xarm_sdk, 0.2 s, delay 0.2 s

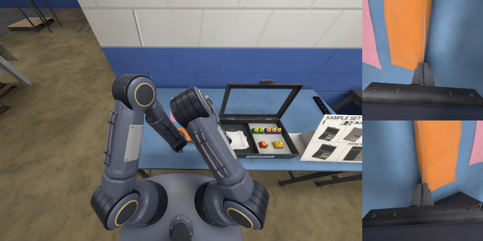R 384 -191 24, 44 0 -90, 90 -1 44, 2. L 386 14 25, 43 0 -90, -90 1 -43, 2. Base. Head 0 54. Camera 45 0 744, 58 0 -81, 0 -100 0
right.set_servo_cartesian([384.0, -191.4, 24.4, 154.2, -0.1, 89.5])
right.set_gripper_position(17)
left.set_servo_cartesian([385.9, 14.4, 24.9, -154.4, 0.1, -90.4])
left.set_gripper_position(17)
base.move(0.0, 0.0, 0.0)
head.move(0.0, 54.4)

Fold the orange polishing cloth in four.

right.set_servo_cartesian([375.0, -191.5, 17.5, 152.0, -0.1, 89.4])
right.set_gripper_position(0)
left.set_servo_cartesian([376.8, 14.0, 18.5, -152.2, 0.1, -90.5])
left.set_gripper_position(0)
base.move(0.0, 0.2, 0.0)
head.move(-0.1, 54.3)
